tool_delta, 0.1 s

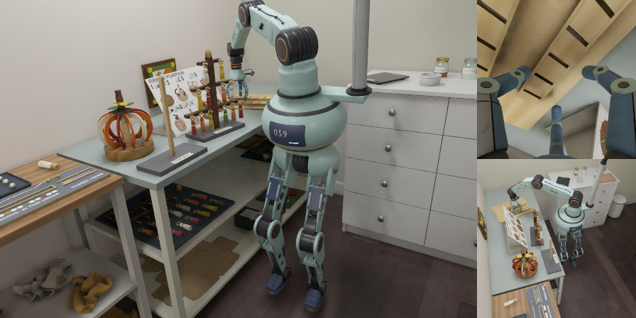R -33 462 1931, 0 100 0, -24 0 -97, 81, tips 0 -49 147, 42 25 147, -42 24 146. Base. Camera 1283, -3 40 92, 100 7 0

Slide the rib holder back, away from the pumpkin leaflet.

R500500496500500500501t500500500i500500500m500500500 B500500500
